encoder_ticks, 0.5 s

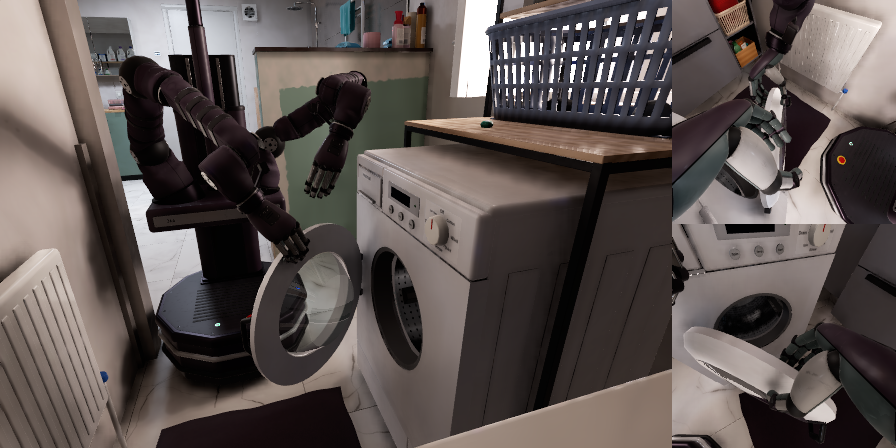R joints -27 55 5 80 12 34 -13, 569 178 688, -43 21 -88, 72 67 -19, 37, tips 15 16 139, 21 68 140, 4 68 141, -13 67 136, -27 65 120. L joints 89 42 103 120 -38 66 9, 429 274 802, -47 -22 -86, -82 48 32, 42, tips 15 -13 139, 21 -71 140, 4 -71 140, -13 -71 136, -28 -74 120. Torso joints 300. Camera 1359 79 1051, -90 25 -36, 27 96 -2
1741,2669,2100,2953,2188,2439,1899,37,15,16,139,21,68,140,4,68,141,-13,67,136,-27,65,120,3059,2522,3217,3409,1612,2801,2155,42,15,-13,139,21,-71,140,4,-71,140,-13,-71,136,-28,-74,120,300

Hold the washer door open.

1693,2557,2042,3165,2249,2290,1959,22,17,38,134,20,56,137,4,58,138,-12,63,134,-28,65,120,3102,2463,3293,3160,1575,2945,2095,43,15,-13,139,21,-71,140,4,-71,140,-13,-72,136,-28,-73,121,299
